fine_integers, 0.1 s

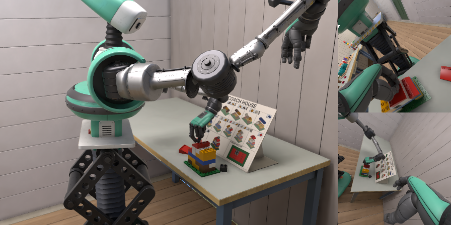R 523 -307 1287, 0 1 -100, 27 96 1, 77, tips 15 1 124, 24 93 125, 6 92 125, -10 40 66, -22 39 59. L 367 113 886, 1 -1 -100, 97 23 1, 0, tips 16 -43 122, 23 -55 124, 6 -51 120, -10 -41 57, -22 -42 51. Base. Camera -20 -1161 1426, 19 94 -30, 98 -20 -1
52285,-30746,128743,-4207,-31120,-139,7663,1485,74,12434,2366,9266,12498,577,9209,12530,-984,4003,6597,-2156,3932,5937,36742,11286,88646,19409,24512,7,0,1620,-4337,12162,2303,-5525,12430,568,-5129,12033,-1000,-4143,5706,-2159,-4155,5147,0,0,0

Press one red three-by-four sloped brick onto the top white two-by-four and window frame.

52458,-30787,128564,-4208,-31103,-135,7698,1491,83,12436,2365,9358,12495,574,9196,12528,-987,4016,6565,-2095,3959,5857,36764,11346,89485,19435,24553,38,3502,1513,-2056,12433,2409,-7283,12535,621,-7826,12607,-969,-4023,6611,-2045,-3917,5962,27,-10,-2
